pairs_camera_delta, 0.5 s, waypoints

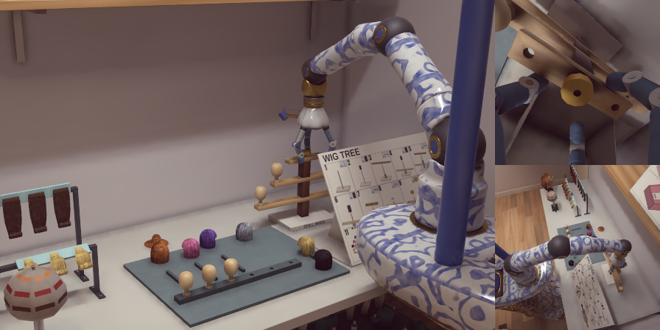R 187 -25 1885, 0 95 30, 77 -19 61, 67, tips 0 -42 147, 36 21 146, -36 21 146. Base. Camera 747, 1 -95 -30

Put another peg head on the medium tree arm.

position x=+0 y=+0 z=-1 rotation rx=+0.0 ry=+1.8 rz=+0.6 grip=+1 index index_x=+0 index_y=+0 index_z=+0 middle middle_x=+0 middle_y=+0 middle_z=+0 | base forward=+0 left=+0 turn_left=+0.0
